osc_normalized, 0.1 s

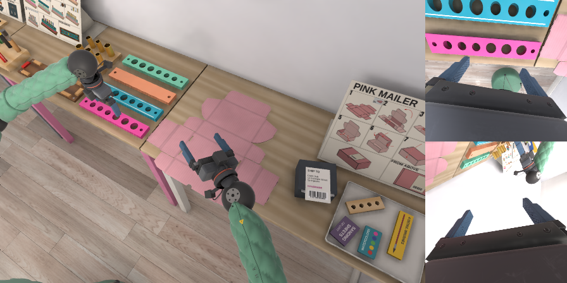R 786 -77 222, 34 94 -4, -86 33 40, 110. L 728 355 121, 0 0 -100, 0 -100 0, 110. Base. Camera 502 -427 959, 36 37 -86, 64 -76 -7

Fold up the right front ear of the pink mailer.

[0.076, -0.048, 0.033, 0.147, 0.189, -0.135, -1.00, -0.002, -0.002, 0.002, 0.000, 0.000, 0.000, -1.00, 0.000, 0.000, 0.000]
